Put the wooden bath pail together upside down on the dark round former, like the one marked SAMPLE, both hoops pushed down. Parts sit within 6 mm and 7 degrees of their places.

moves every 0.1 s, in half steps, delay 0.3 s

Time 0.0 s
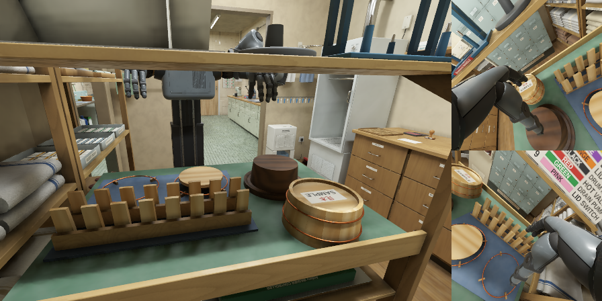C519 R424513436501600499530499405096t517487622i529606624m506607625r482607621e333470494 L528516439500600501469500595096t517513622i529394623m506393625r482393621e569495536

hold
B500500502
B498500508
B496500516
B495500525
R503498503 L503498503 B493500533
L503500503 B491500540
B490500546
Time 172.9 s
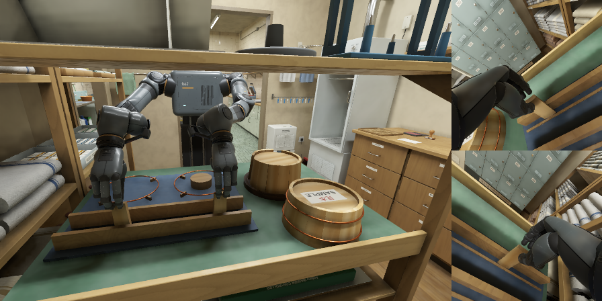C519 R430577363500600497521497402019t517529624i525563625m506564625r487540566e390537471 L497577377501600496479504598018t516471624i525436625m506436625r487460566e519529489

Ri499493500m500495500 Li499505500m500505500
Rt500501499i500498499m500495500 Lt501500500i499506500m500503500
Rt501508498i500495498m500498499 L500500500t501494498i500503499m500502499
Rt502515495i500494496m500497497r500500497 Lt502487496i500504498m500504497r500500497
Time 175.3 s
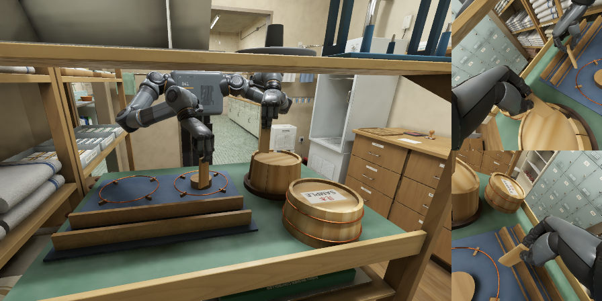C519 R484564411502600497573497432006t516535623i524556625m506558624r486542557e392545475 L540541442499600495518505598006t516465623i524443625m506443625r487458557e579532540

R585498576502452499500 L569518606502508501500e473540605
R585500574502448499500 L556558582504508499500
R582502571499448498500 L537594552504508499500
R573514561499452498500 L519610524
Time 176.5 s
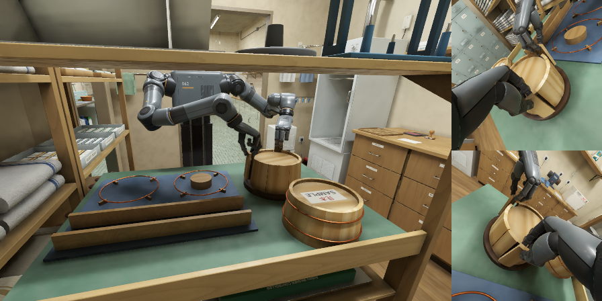C519 R524571445504600500600496508006t516535623i524556625m506558624r486542557e417542473 L562571475498600497531504595006t516465624i524443625m506443625r487458557e571546586

hold
R501502504498504501500 L498502499
R507504509495508504500 L492508494
R511508509495510504500 L491512490501500498500
R514510506 L492512488
R515512502498502501500 L494510487
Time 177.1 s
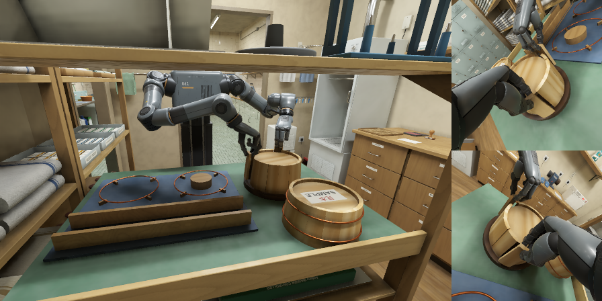C519 R524571445504600500600496507006t516535623i524556625m506558624r486542557e417542473 L562572475498600497531504595006t516465624i524443625m506443625r487458557e571546586

R513512501 L497512488
R508510500 L498510492
R509508502t504516495r500501500 L496508495
R506506500
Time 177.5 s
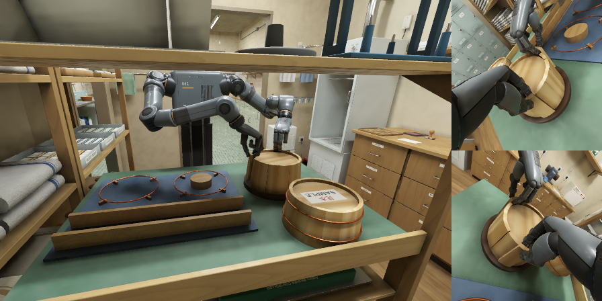C519 R527573446502600497600498503006t516535623i524556625m506558624r486542557e419543474 L560574473499600498531503595006t516465624i524443625m506443625r487458557e571546583

hold
R504502501 L502502499
hold
hold
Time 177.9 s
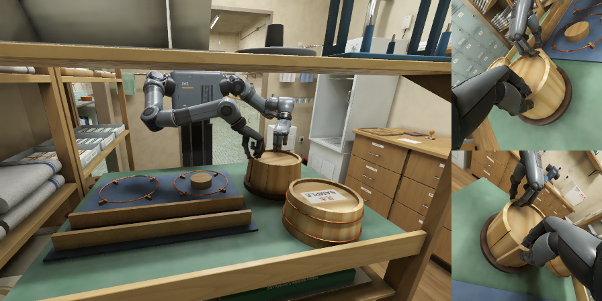C519 R528575446502600497600498503006t515534624i524554624m506558625r486543557e420543474 L560576472499600497531503595005t516465624i524443625m506443625r487458557e571547582

R498496501
R494490500
R487486497
R482484497t504518494i499492497
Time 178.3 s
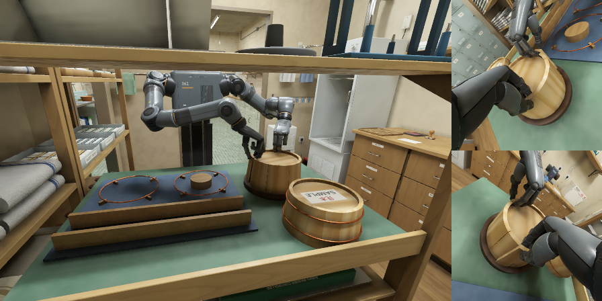C519 R528575446502600497600498503006t515534624i524554624m506558625r486543557e420543474 L560576472499600497531503595005t516465624i524443625m506443625r487458557e571547582

R481486497
R481488499
R490492501
hold
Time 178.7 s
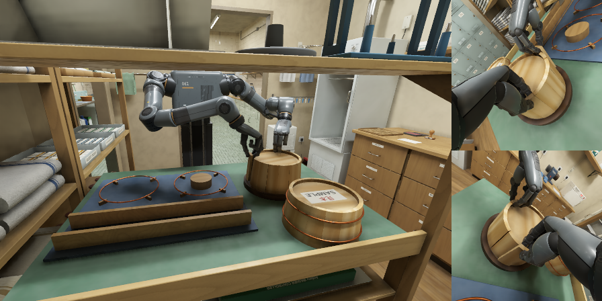C519 R526573446502600497600498503006t517534624i524555625m506557624r486543557e418543474 L560576472499600497531503595006t516465624i524443625m506443625r487458557e571547582

hold
R500500500
R499500498
R500500494502508501500 Lt503484495m500508496r500499500
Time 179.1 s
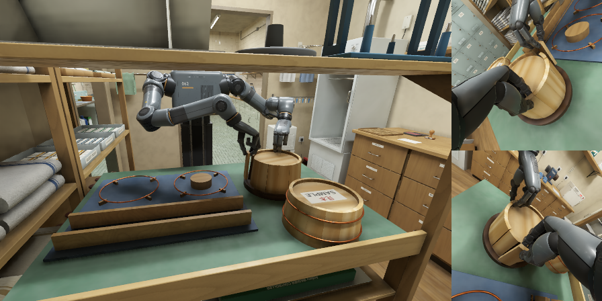C519 R524571446502600497600498503006t517534624i524555625m506557624r486543557e416543473 L560576472499600497531503595005t516465624i524443625m506443625r487458557e571547582

R503502489503516503500
R503502489503520503500
R503502489501522504500
R508502490501520504500
R512502490502514501500
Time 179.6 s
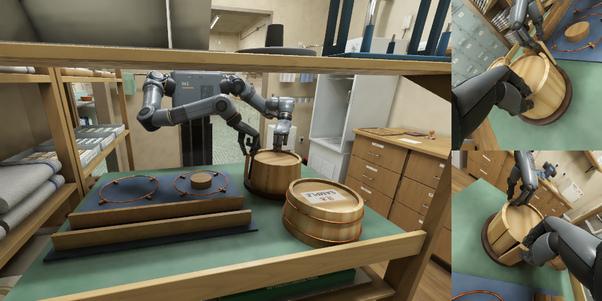C519 R524571445501600498600499497006t517534624i524555625m506557624r486543557e417543473 L560576472499600497531503595005t517465624i524443625m506443625r486457557e571547582

R514502498502508499500
R513500503
R508500506
R502500508
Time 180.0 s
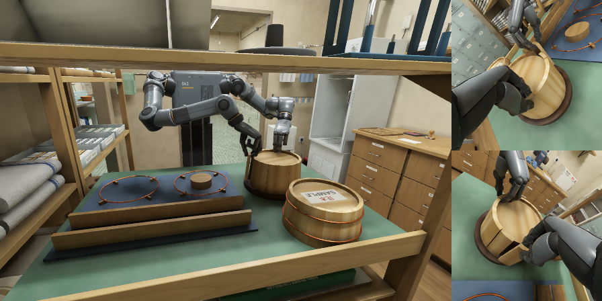C519 R525572443498600500599501483006t517534624i524555625m506557624r486543557e419543474 L560576472499600497531503595005t517465624i524443625m506443624r486457557e571547582

R498500509498498501500
R500500508498494501500
R502500506498488501500
R504500505498482501500
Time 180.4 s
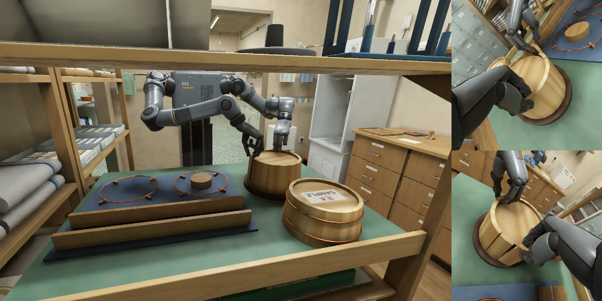C519 R527572444499600500598501482006t517534624i524555625m506557624r486543557e420543474 L560576472499600497531503595005t517465624i524443625m506443624r486457557e571547582

R501500504496478501500
R501500504496478501500
R503500503498482501500
R503502503500488500500
